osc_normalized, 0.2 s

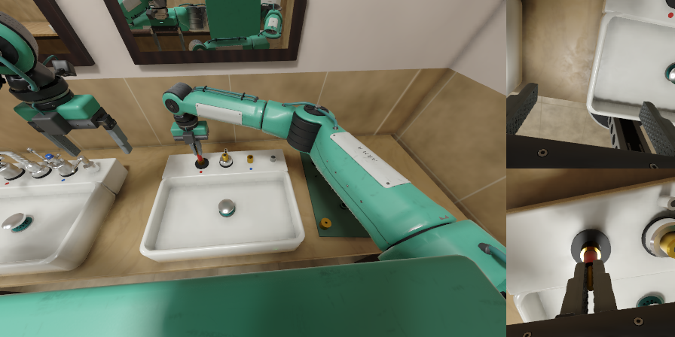R 606 171 172, -2 0 -100, 0 -100 0, 7. L 446 333 351, 0 0 -100, 0 -100 0, 110. Base. Camera 132 -3 629, 63 -5 -77, -8 -100 0

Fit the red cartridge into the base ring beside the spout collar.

[0.000, 0.002, -0.005, 0.000, 0.000, 0.000, 0.99, 0.000, 0.000, 0.000, 0.000, 0.000, 0.000, -1.00, 0.000, 0.000, 0.000]
